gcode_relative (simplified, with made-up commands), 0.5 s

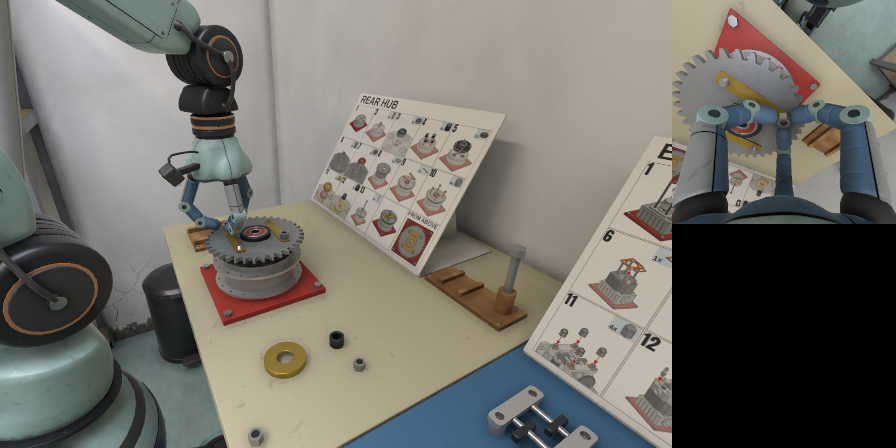R 198 68 93, 0 0 -100, -8 100 0, 18, tips 0 -17 132, 15 9 132, -15 8 132. Base. Camera 66 -462 345, 49 76 -42, 84 -54 1

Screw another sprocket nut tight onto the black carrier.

G91 G1 X0.0 Y0.0 Z0.0 A0.1 B0.1 C53.1 S18.1
